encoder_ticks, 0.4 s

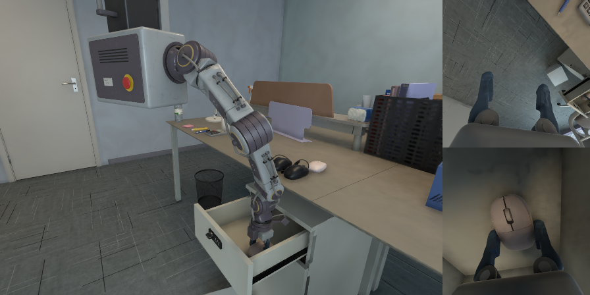R joints 161 126 -35 70 27 16 -91, 111 -419 511, 0 1 -100, -39 -92 -1, 55. L joints 145 10 -20 104 -5 -39 -19, 388 354 925, 0 0 -100, 0 -100 0, 72. Torso joints 431. Base. Camera -463 -677 1073, 77 56 -31, 59 -81 0
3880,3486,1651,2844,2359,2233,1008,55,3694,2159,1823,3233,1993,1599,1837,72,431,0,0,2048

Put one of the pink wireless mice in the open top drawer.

3888,3495,1647,2828,2356,2228,999,72,3695,2159,1823,3233,1993,1598,1836,72,431,0,0,2048
